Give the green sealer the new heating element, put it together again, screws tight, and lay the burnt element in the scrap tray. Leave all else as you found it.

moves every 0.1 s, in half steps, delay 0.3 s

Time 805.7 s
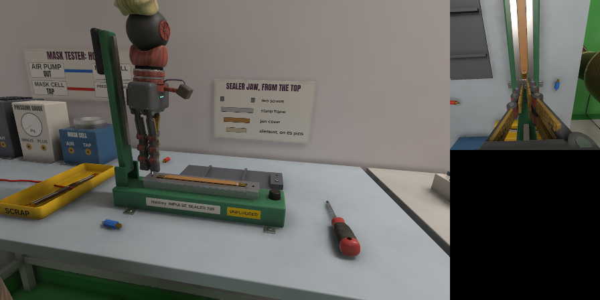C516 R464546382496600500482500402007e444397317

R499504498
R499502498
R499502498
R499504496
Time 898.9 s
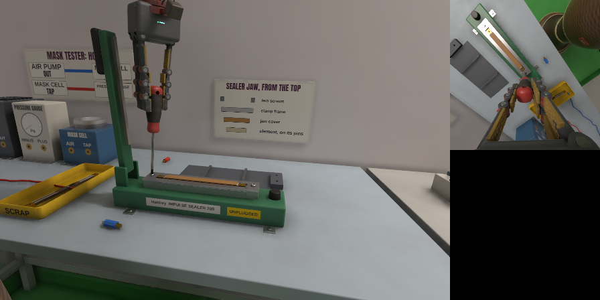C516 R467511382493600500418494443031e440386299

R500502494494630502500
R498502494494630502500
R499502496492630502500
R499502496492628502500
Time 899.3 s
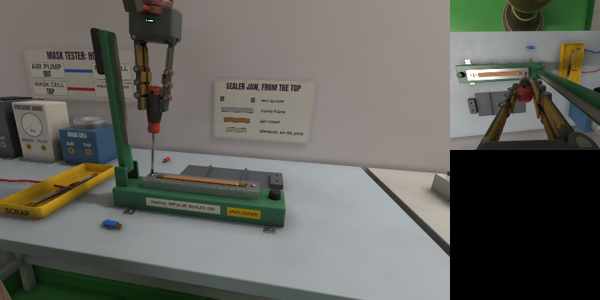C516 R468511382492600500404493528031e440385299

R497502497492628502500
R497502497494630500500
R497502497492630500500
R497502497492630500500
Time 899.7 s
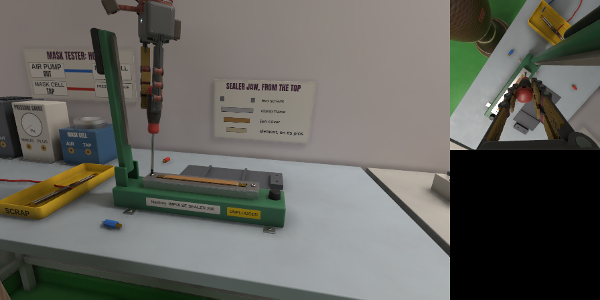C516 R468511381492600500462497593031e440385299

R498502499492628500500
R496502499494628500500
R498502499494620500500
R498502499496580499500
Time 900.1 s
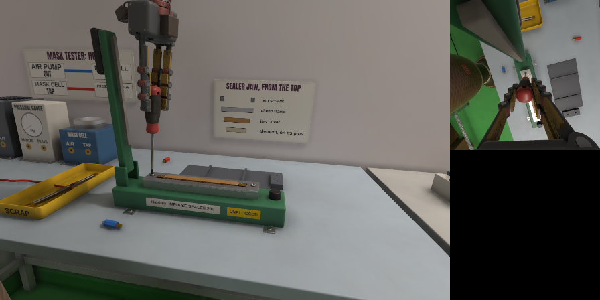C516 R467511381492600501549503587031e440385299

hold
R499502498501508498500
hold
hold
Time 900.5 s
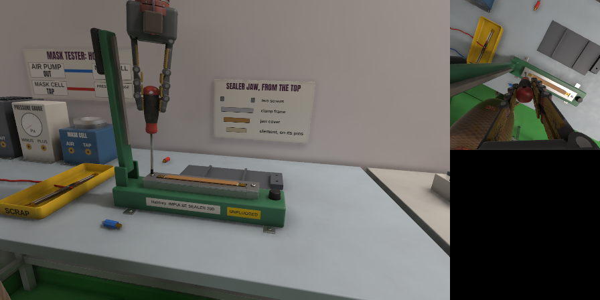C516 R466511381493600501596507529031e440384299

R501492498
R501486498502492499500
R503484497506452498500
R503490495508406498500
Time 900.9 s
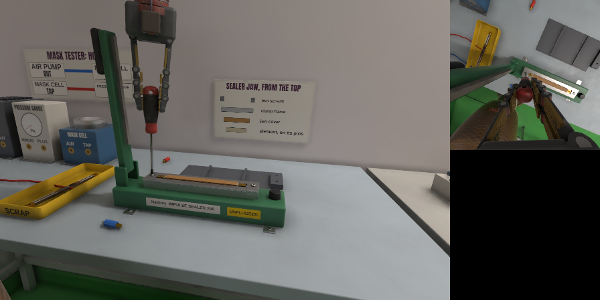C516 R466511381493600501596507526031e439384298

R503496495508380498500
R503498497508374498500
R504498499510372497500
R502498499510372497500
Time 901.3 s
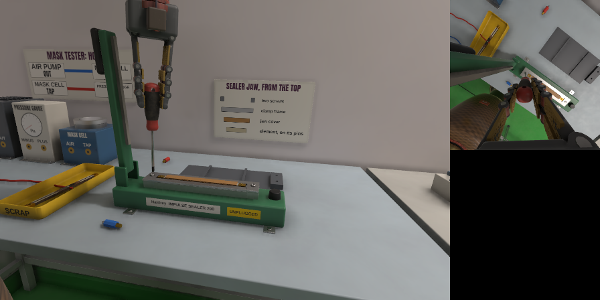C516 R467509381493600502583505555031e439384297

R501496498510374497500
R501496498510374497500
R502496499510374497500
R501498502509374495500
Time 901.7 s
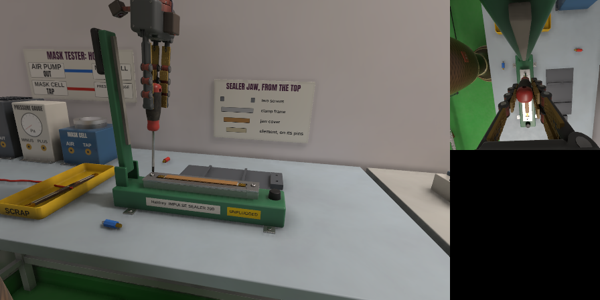C516 R468509381493600502509499600031e439384297

R499498502509374495500
R499496502510372497500
R499496502510372497500
R498496501510374497500
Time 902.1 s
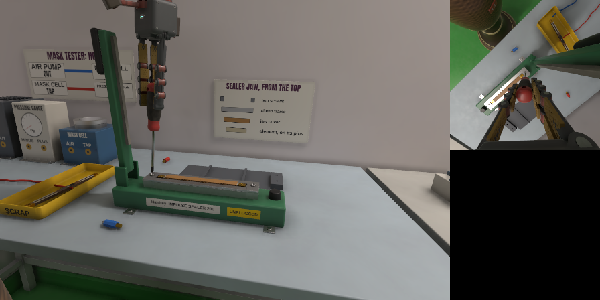C516 R468509381493600501428494569031e440385298

R496496499510374497500
R496496499510374497500
R496498499510372497500
R496498499510372497500
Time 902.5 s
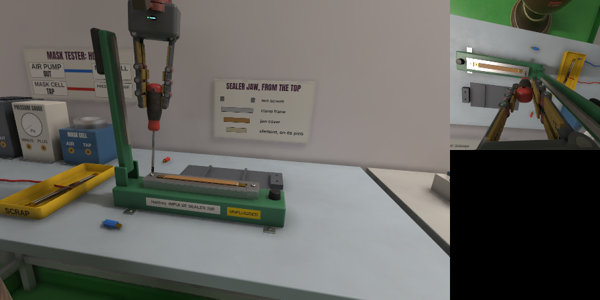C516 R468509382493600501401493487031e440385298

R495496497510374497500
R495496497509374495500
R496496495509374495500
R496498495508382498500
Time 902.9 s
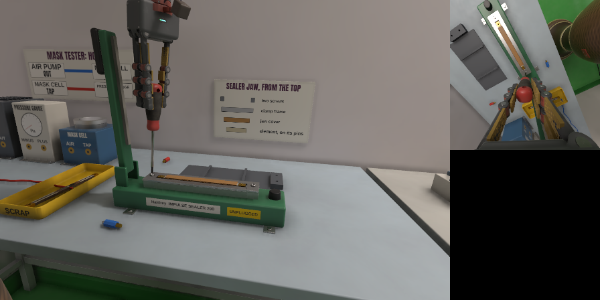C516 R467509382493600501449497414031e439385298

R499504496506422498500
R499510498502476499500
R501508498498542501500
R502504499494590502500
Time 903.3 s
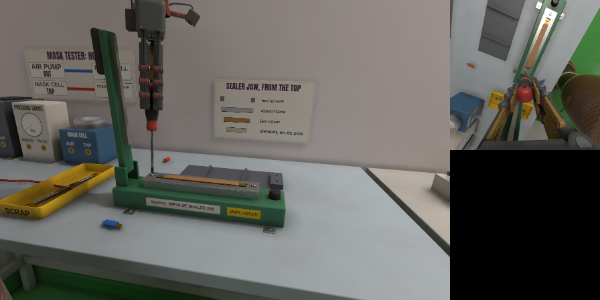C516 R466509382494600501533503406031e439385298

R502502499492614502500
R502502499492620502500
R504502499492622502500
R504502499492622502500
